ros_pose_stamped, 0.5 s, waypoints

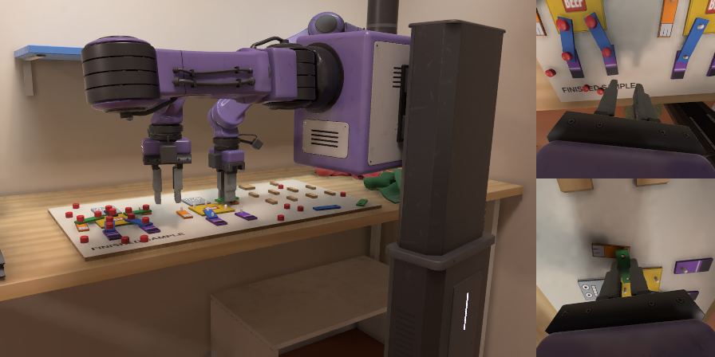R 438 86 34, 0 0 -100, -100 7 0, 19. L 339 321 85, 0 0 -100, -42 -91 0, 30. Base. Camera -518 834 321, 72 -67 -19, -68 -73 1
right_pose: {position: {x: 0.4383, y: 0.0864, z: 0.0344}, orientation: {x: 0.683, y: -0.730, z: 0.000, w: 0.001}}
right_gripper: {position: 0.0188}
left_pose: {position: {x: 0.3393, y: 0.3210, z: 0.0853}, orientation: {x: -0.977, y: 0.215, z: -0.001, w: 0.002}}
left_gripper: {position: 0.0298}
base: {forward: 0.0000, left: 0.0000, turn_left: 0.000}

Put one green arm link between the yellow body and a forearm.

right_pose: {position: {x: 0.4386, y: 0.0866, z: 0.0248}, orientation: {x: 0.684, y: -0.730, z: 0.000, w: 0.000}}
right_gripper: {position: 0.0000}
left_pose: {position: {x: 0.3394, y: 0.3210, z: 0.0853}, orientation: {x: -0.977, y: 0.215, z: -0.001, w: 0.002}}
